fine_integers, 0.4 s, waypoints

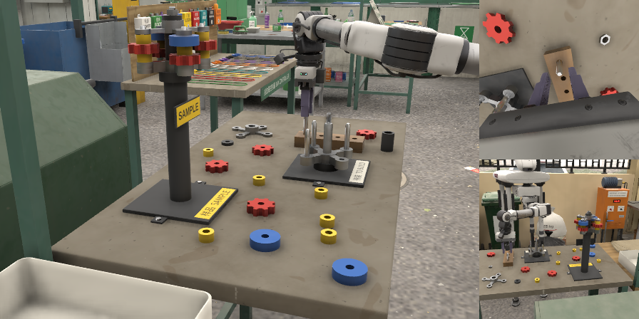R 752 -340 947, 0 1 -100, -30 -95 0, 34. Base. Camera 903 983 1265, 2 -94 -33, -100 -2 0
75212,-33974,94706,-31005,4735,51,3368,0,0,0

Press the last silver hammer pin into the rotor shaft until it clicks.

75243,-34003,91741,-31071,4575,12,668,1,0,0
